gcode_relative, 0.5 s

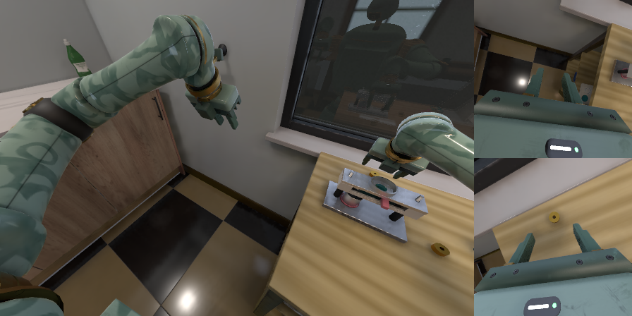R 712 -267 75, 48 -19 -86, -38 -92 -1, 76. L 562 201 221, 50 -9 -86, -16 -99 1, 37. Base. Camera 209 31 437, 69 28 -67, 37 -93 0

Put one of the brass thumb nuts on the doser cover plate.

T1 G91 G1 X27.7 Y-16.9 Z-42.0 A0.2 B-0.6 C-0.4 S52.1
